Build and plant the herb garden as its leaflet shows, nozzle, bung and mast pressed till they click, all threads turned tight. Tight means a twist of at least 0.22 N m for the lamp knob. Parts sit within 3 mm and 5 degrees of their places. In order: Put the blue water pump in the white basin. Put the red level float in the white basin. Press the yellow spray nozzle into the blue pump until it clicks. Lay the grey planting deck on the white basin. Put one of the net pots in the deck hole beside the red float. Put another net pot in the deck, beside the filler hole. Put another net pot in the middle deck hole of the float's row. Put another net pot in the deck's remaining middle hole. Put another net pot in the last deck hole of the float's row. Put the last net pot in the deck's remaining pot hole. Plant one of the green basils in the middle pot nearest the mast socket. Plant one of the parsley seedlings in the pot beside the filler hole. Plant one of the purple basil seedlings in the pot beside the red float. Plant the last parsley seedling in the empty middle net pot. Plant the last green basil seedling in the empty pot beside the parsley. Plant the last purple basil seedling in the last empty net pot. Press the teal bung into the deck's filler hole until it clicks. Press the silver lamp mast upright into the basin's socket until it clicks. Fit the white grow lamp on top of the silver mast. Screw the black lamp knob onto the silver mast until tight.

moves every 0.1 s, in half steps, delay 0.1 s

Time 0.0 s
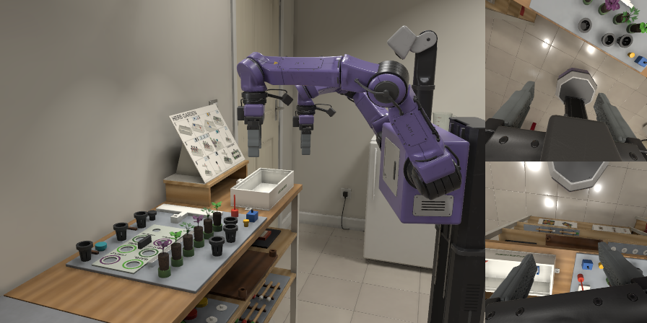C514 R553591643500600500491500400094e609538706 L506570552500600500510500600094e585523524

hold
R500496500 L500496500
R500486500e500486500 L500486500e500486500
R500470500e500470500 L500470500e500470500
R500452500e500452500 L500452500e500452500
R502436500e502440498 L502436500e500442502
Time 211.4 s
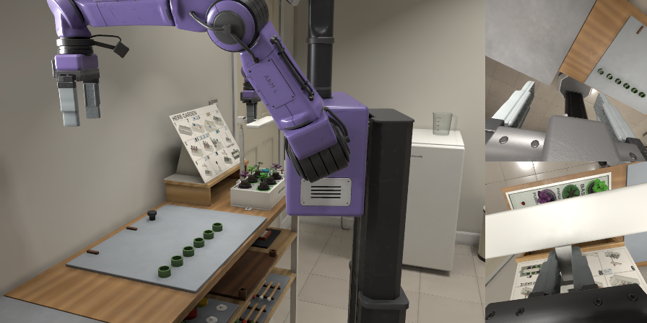C514 R508576716500600499463499407021e560550657 L416536480500600500508500600094e496489453

R500500504502502500500
hold
hold
hold
R500504498
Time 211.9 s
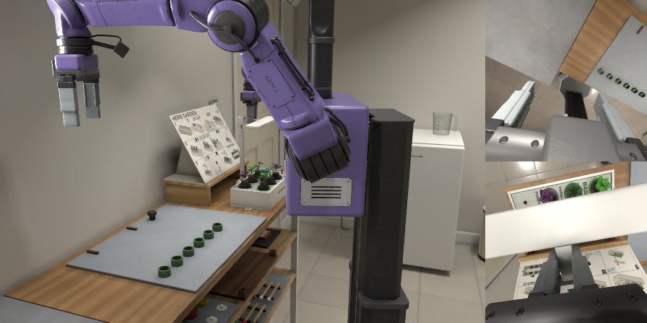C514 R508576716500600500462500408021e560550657 L416536480500600500508500600094e496489453

R500508498502500500500
R500512498
R500512500
R500514500502502500500
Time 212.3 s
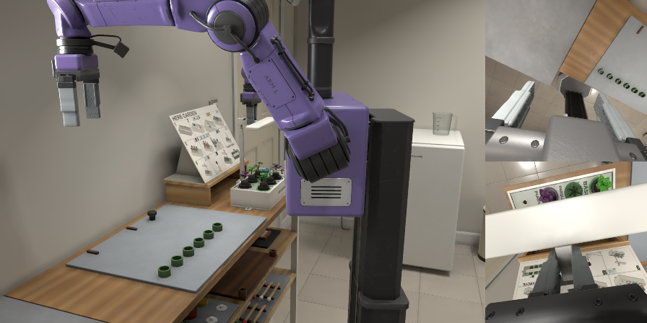C514 R507578716500600501462501408021e561551657 L416536479500600500508500600094e496489453

R500514500
R500514500
R500514498
R500514498
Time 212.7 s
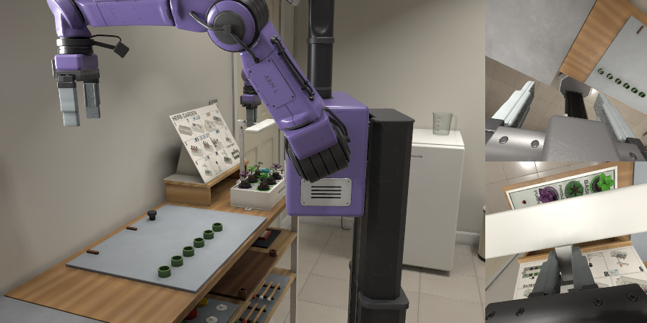C514 R507580716500600502461502408021e562551657 L416536480500600500508500600094e496489453

R500514498
R500514500
R500514500
R500514500
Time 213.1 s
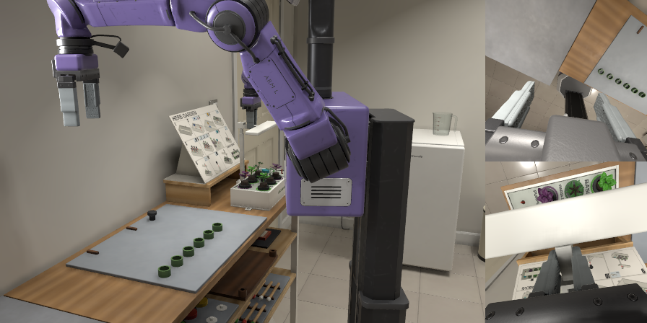C514 R507582716500600502461502408021e562552656 L416536480500600500508500600094e496489453

R502514500
R500498500
hold
hold
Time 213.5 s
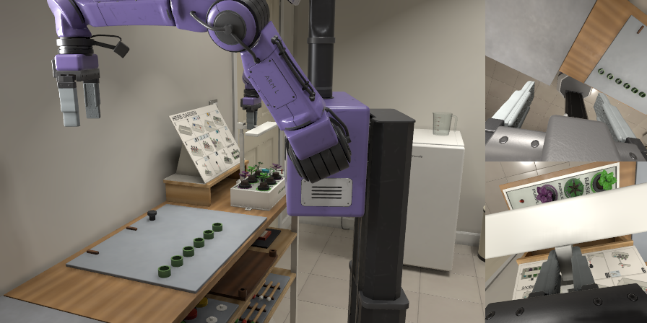C514 R507583716498600503461502408021e563552656 L416537479500600500508500600094e496489453

R500498500
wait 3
R500502500
R502504500
R502506500
R500506500
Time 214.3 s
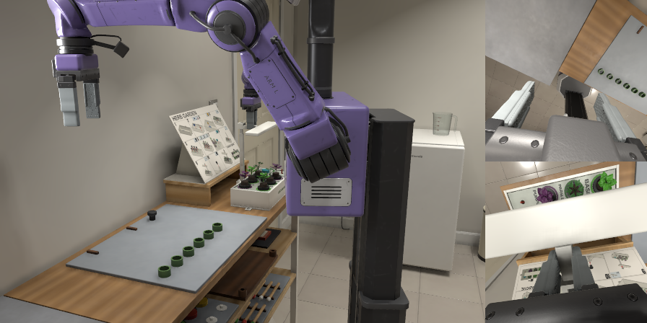C514 R507583716499600502461502408021e563552656 L416536479500600500508500600094e496489453

R500506500
hold
hold
R500502500
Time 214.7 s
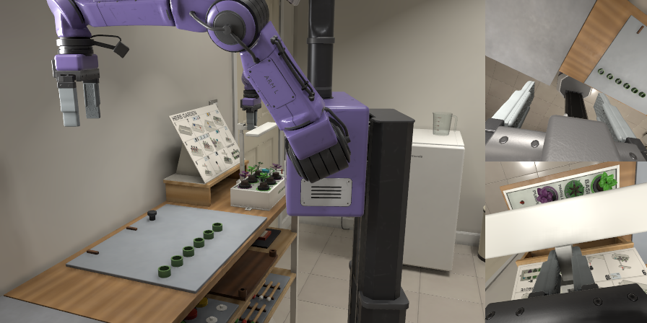C514 R508583716500600502461501408021e563552656 L416536479500600500508500600094e496489453

R500504500
hold
R500504502
R500504502
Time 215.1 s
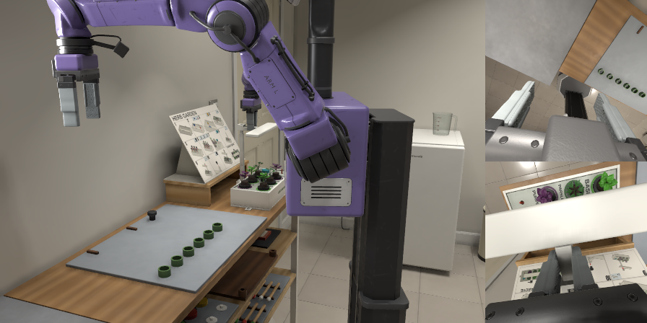C514 R508584716500600502461501408021e563552656 L416536479500600500508500600094e496489453

R500506500
R500508500
R500508500
R500506500
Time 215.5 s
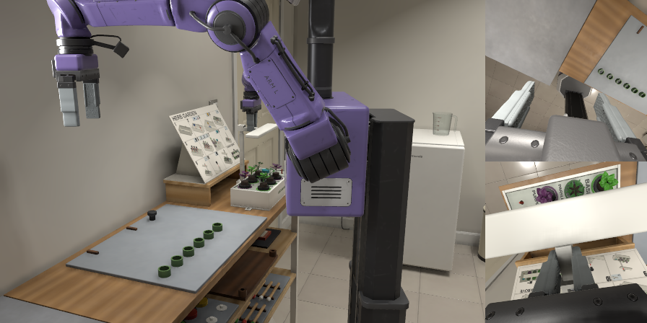C514 R508585716500600502461501408021e563552656 L416537479500600500508500600094e496489453

R500506500
R500506500
R500508502
R500508502
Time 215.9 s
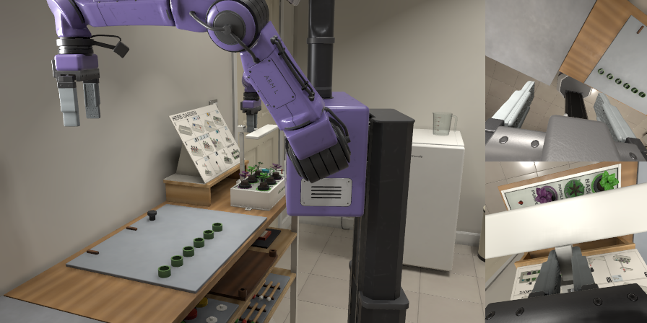C514 R508586716499600502461501408021e564553656 L416536479500600500508500600094e496489453

R500508500
R500508500
hold
R500506502
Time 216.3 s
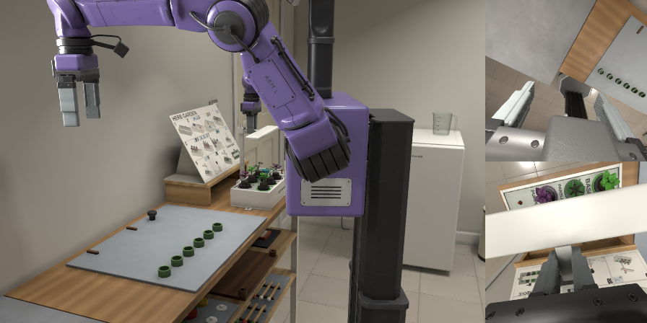C514 R508587716499600502461501408021e564553656 L416537479500600500508500600094e496489453

R500506500
R500508500
hold
R500506502
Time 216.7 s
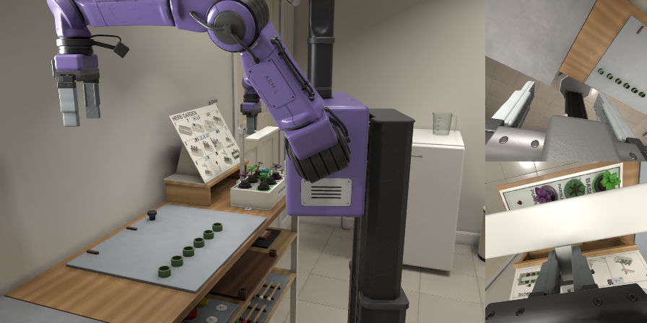C514 R508588716499600502461502408021e564553656 L416536479500600500508500600094e496489453

R500508502
R500506502
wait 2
R500506502
hold
R502508502
R500508500
R500506500
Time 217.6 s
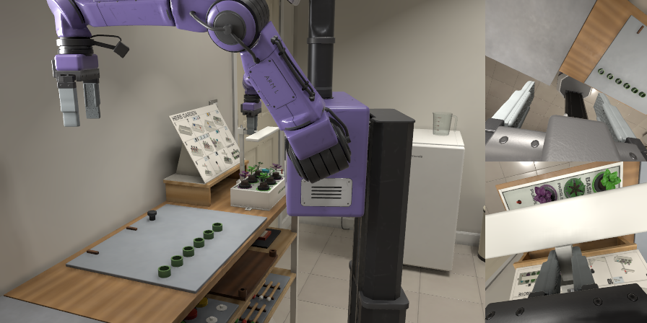C514 R508588716498600502461501408021e564553656 L416537479500600500508500600094e496489453

R498506500
R498506502
R498506504
hold
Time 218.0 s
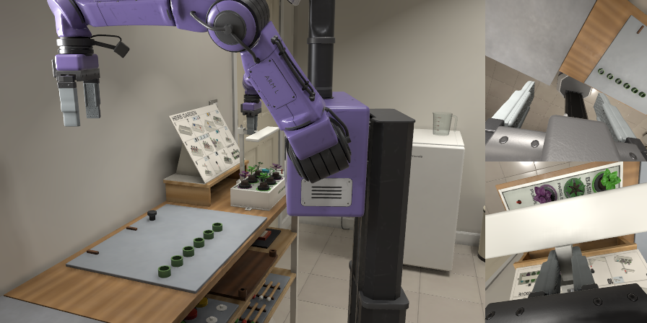C514 R508588716499600502461501408021e564553656 L416536479500600500508500600094e496489453

R498508504
R501508506
hold
R502506504
hold
R502508504
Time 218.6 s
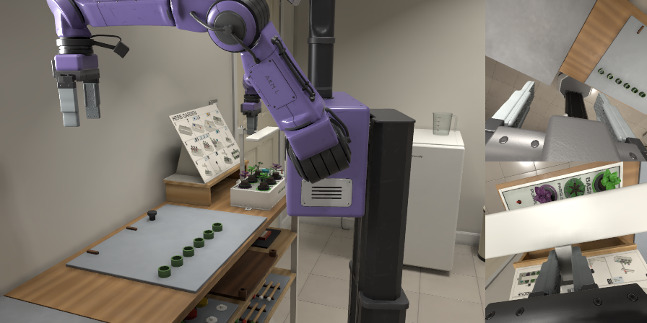C514 R508588716499600502461501408021e564553656 L416537479500600500508500600094e496489453

hold
R504508502
R504508500
R502508498
hold
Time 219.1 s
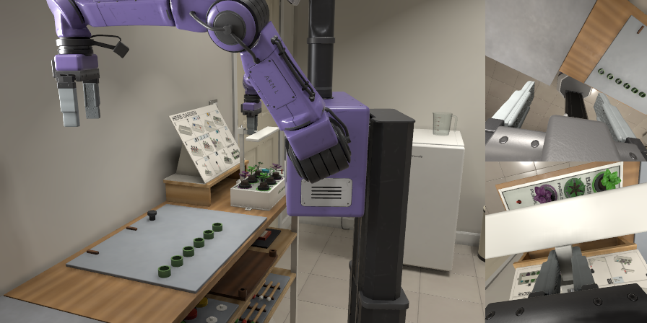C514 R508588716498600502461501408021e565553656 L416537479500600500508500600094e496489453

R500506500
hold
R500506498
R498508498
hold
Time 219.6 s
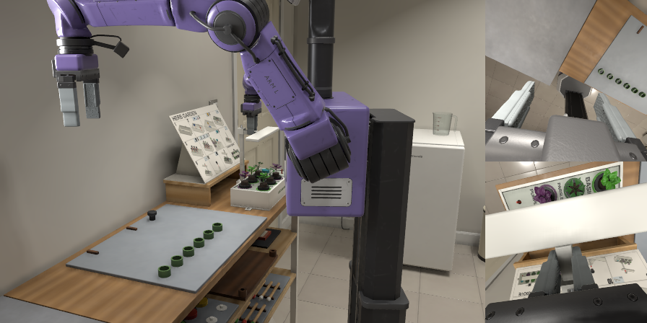C514 R508588716498600503461502408021e565553656 L416536479500600500508500600094e496489453

R496506500
R496506502
R494506503498498496500
hold
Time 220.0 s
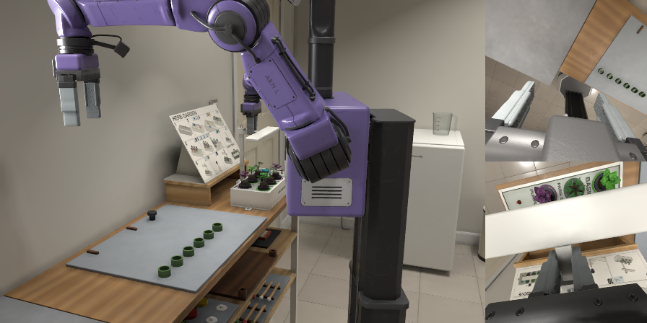C514 R507588716499600502461502408021e564553656 L417536479500600500508500600094e496489453

R494508505
R495508507
hold
R495506507
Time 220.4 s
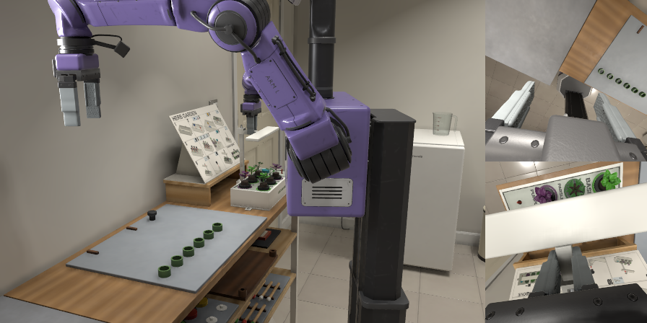C514 R507588716499600502462501408021e563553656 L417536479500600500508500600094e496489453

R497508508
hold
R497508510
R499508510
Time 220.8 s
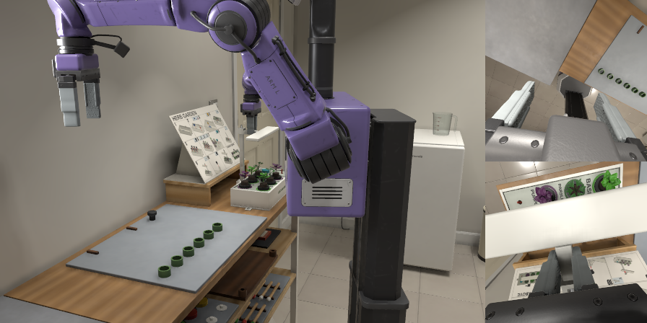C514 R508588716499600501462501407021e563553656 L417536479500600500508500600094e496489453

R501508508
R501508506
R502508504502498498500
R504510502500496498500
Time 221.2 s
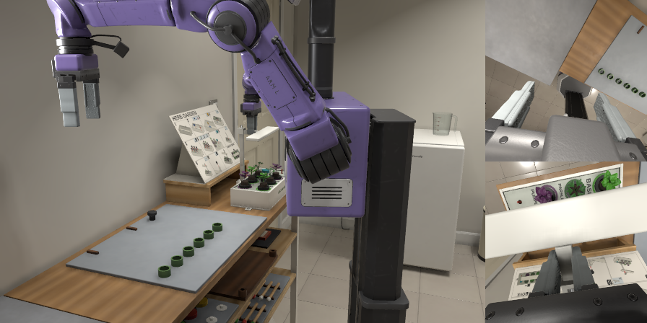C514 R508588716499600502463501407021e563553656 L416536479500600500508500600094e496489453

R504508500500492498500
R504508498500492498500
hold
R502508500
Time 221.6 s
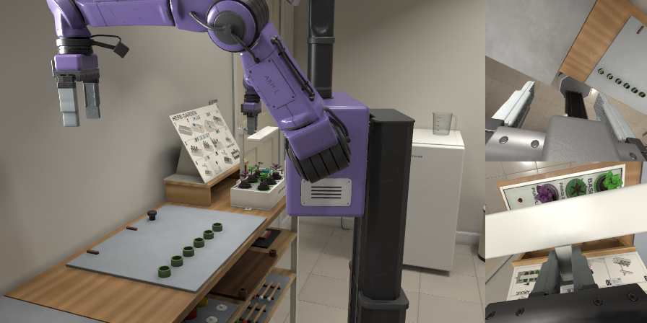C514 R508588716498600502465502406021e565553656 L416537479500600500508500600094e496489453

R502506502500498496500
R502506502500502496500
R502506502500508496500
R502506502500510496500
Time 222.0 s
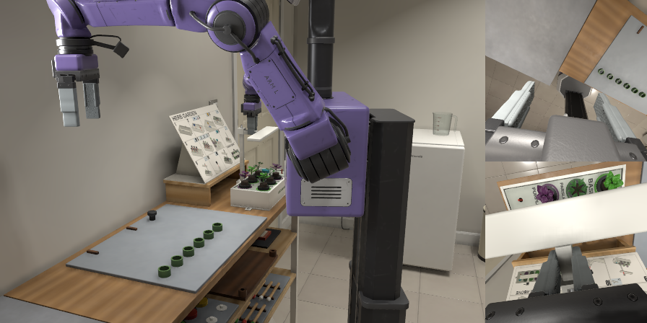C514 R508588716499600502464502407021e564553656 L416537479500600500508500600094e496489453

R502506502498510498500
R502508502498508498500
R504508502
R506508501
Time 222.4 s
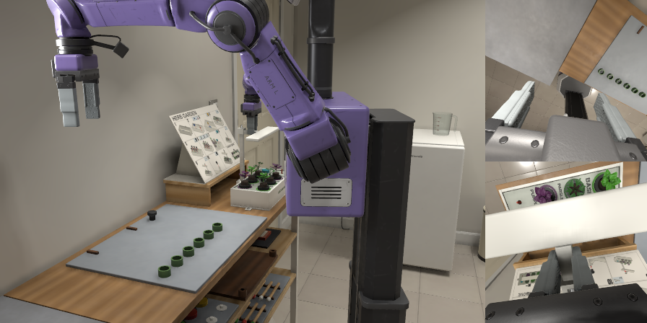C514 R508588716499600502461501408021e564553656 L416537479500600500508500600094e496489453

hold
R506506501
R506506499
R508508499
R508508497
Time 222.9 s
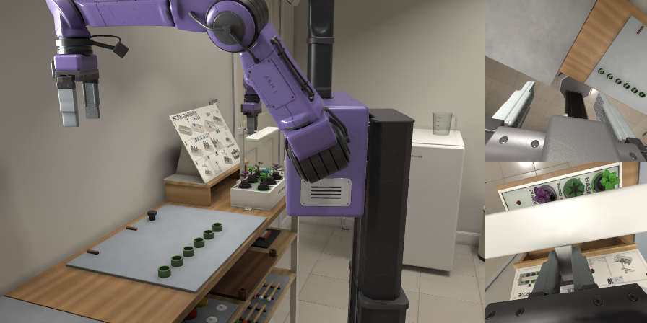C514 R508588716498600502460501408021e565553656 L416537479500600500508500600094e496489453

R506508495
R506506495
R505506493
hold
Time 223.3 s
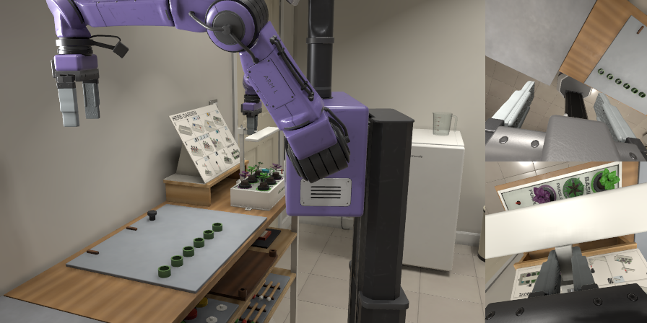C514 R508588716498600502460501408021e565553656 L416537479500600500508500600094e496489453

R503506494
R503506492
R501506492
R499504494
R498504496500500498500
R498504496502500500500
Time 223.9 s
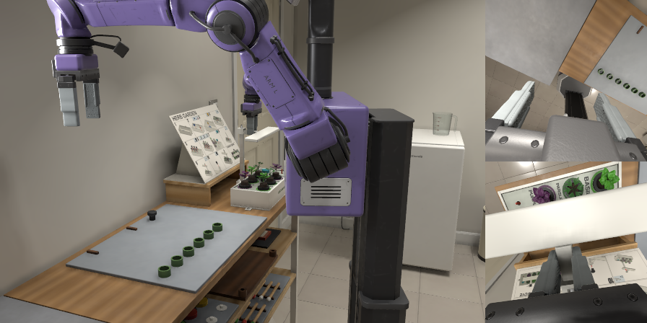C514 R507588716498600502459502409021e565553656 L416536480500600500508500600094e496489453

R498504496502502502500
R498502496
R494500497
R494498497
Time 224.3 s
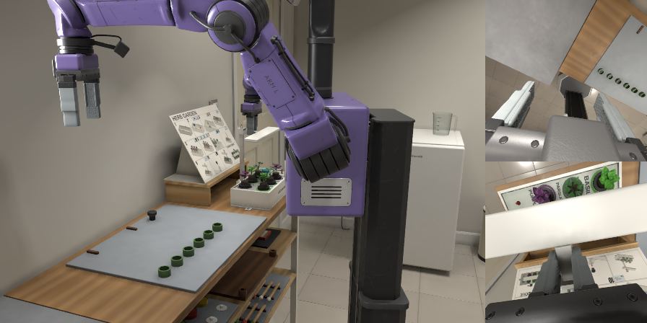C514 R507588716498600503458502409021e566553655 L416536480500600500508500600094e496489453

R496498498
R498500500
R498502500
R498504500502502502500
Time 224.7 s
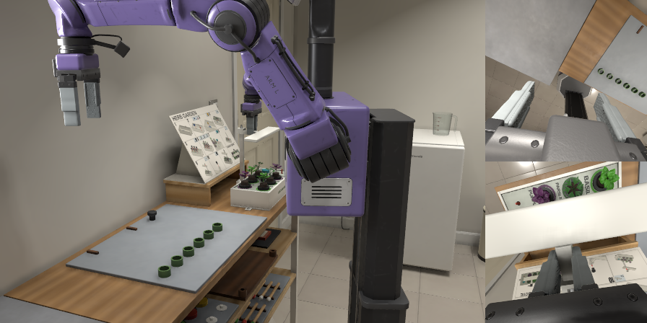C514 R507588716498600503458502409021e565553656 L416536480500600500508500600094e496489453

hold
R496506500
R494506501
R496506500500500500500
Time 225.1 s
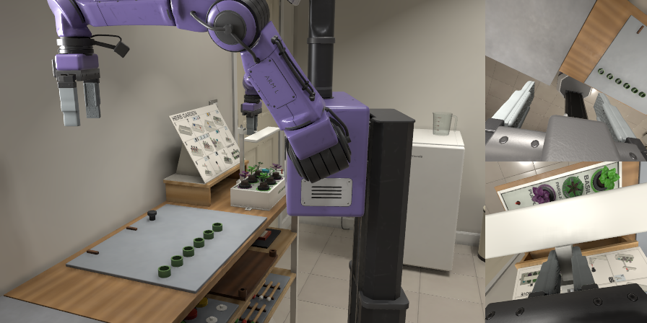C514 R507588716497600504458502409021e566553655 L417536479500600500508500600094e496489453

R496508502500498500500
R498506502500496500500
hold
R498506502500496498500
R494506503
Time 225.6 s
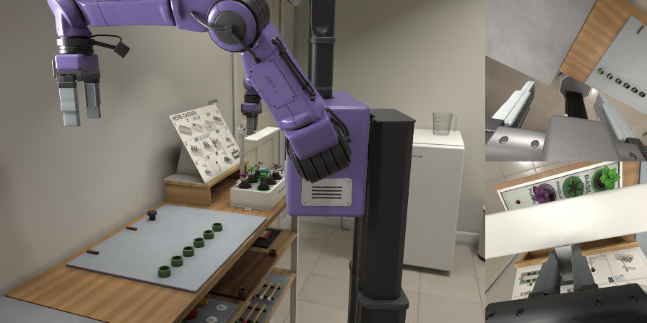C514 R507588716497600504459502409021e566553655 L417536479500600500508500600094e496489453

R492506503
R490506505
hold
R489506507
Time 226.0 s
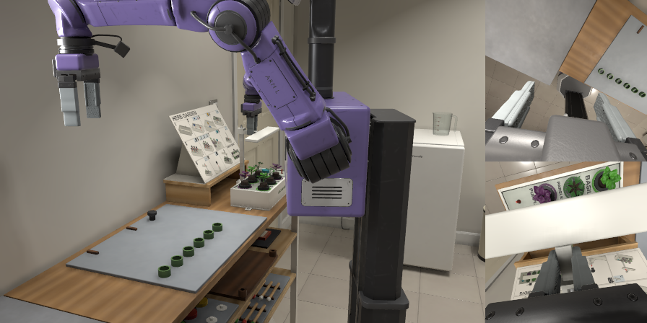C514 R507588716498600503460502408021e565553656 L417536479500600500508500600094e496489453

R489508507
R489508509
hold
R493508507500498502500
